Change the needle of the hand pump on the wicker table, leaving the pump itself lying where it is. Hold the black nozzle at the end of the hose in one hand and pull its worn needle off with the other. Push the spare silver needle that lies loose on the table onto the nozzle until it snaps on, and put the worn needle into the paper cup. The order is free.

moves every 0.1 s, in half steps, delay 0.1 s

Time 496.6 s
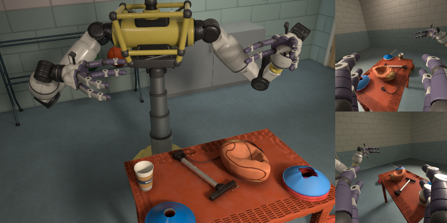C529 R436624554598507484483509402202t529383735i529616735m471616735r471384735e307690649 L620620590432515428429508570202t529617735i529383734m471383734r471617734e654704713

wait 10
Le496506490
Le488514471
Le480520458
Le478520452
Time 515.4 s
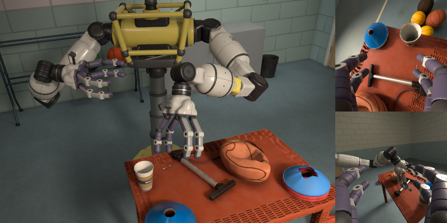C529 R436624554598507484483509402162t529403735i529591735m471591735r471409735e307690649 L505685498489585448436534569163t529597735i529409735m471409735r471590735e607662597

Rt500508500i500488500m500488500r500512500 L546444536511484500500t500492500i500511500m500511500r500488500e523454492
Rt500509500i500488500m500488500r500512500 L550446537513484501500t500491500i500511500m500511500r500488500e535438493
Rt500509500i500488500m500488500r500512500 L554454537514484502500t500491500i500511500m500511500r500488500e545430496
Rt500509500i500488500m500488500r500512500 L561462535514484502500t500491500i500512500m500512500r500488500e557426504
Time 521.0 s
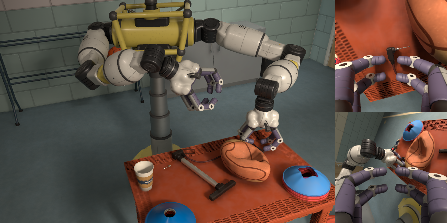C529 R547643537576562518459567438024t529475711i529525710m471525710r471476710e398634591 L608725550500600500400500505032t529529710i529472710m471472710r471527708e672641648

L504512500498498499500
L504512500r500502504
Lr500502505
hold
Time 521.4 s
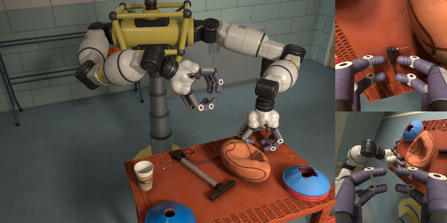C529 R547643537576562518460567438024t529475711i529525710m471525710r471476710e398634591 L608726550499600501400499504032t529529710i529472710m471472710r471527707e672641648

L504508500503502497500r500503506
Re504506501 L504506500510502497500r500503506
L503502497514502497500r500503506
L501500498516502498500
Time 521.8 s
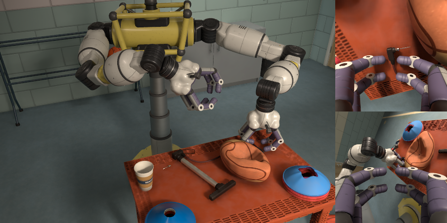C529 R547643537576562518460568438024t529475711i529525710m471525710r471476710e399634591 L608725550499600505400499504032t529529710i529472710m471472710r471528710e671642646

L500504500
L500508500505500498500
hold
L501508503r500502501
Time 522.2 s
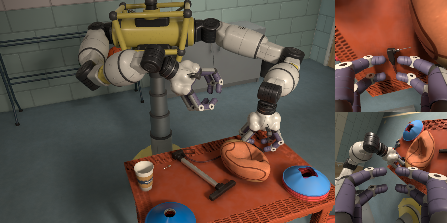C529 R547643537576562518460568438024t529475711i529525710m471525710r471476710e399635591 L608725550500599512400499505032t529529710i529472710m471472710r471528712e668643641

hold
hold
Lt500495500i500504501m500505500r500494500
Lr500494499
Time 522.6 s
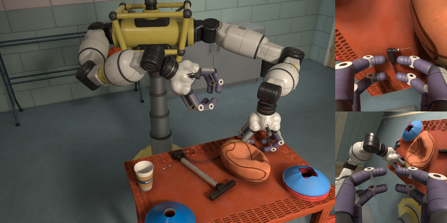C529 R547643537576562518459567438024t529475711i529525710m471525710r471476710e399635591 L608725550500599512400500505031t529529710i529472710m471472710r471528712e668643641

Li500504501r500498499
L502506501t500497500i500504500m500505500
L500506500i500504501
Lt500498501i500504501m500505500
